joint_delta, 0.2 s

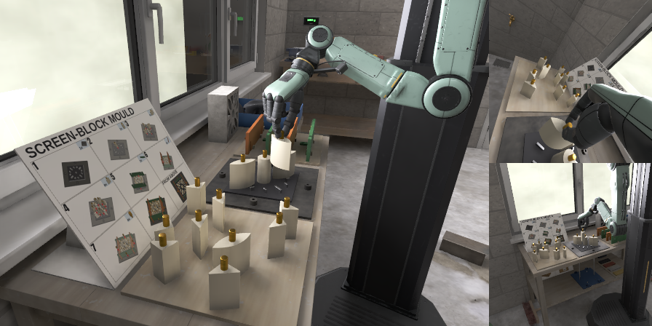R joints 85 -12 126 36 -94 -56, 237 -309 197, 5 -2 -100, 94 -35 5, 0, tips 19 44 148, 22 70 150, 8 54 76, -13 52 67. Torso joints 765. Base. Camera 1012 54 466, -78 -48 -40, -53 84 2

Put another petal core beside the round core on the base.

R495486475488542492500t502517494i502484494m500499501r500500500 B500500500
